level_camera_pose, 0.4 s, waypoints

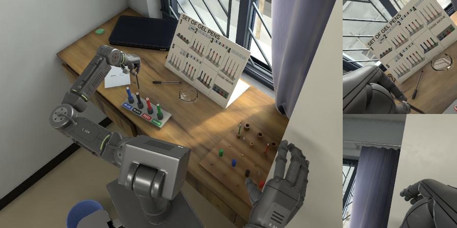R 123 525 249, 10 42 90, 57 -76 30, 81, tips 13 -10 103, 18 89 104, 3 90 105, -11 90 102, -24 88 86. L -237 1038 953, 0 100 0, -65 0 -76, 0, tips 13 -29 104, 14 -45 106, 5 -36 61, -8 -34 54, -18 -33 49. Base. Camera 2165, -7 82 57, 100 8 0
R531631312510542590557424530081t500500500i500500500m500500500r500500500l500500500 L441760488500600500435500424000t500500500i500500500m500500500r500500500l500500500 B500500500

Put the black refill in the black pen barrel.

R531631312510542590558424529081 L437762485503600503435505424000t500499500i500502499r500499501
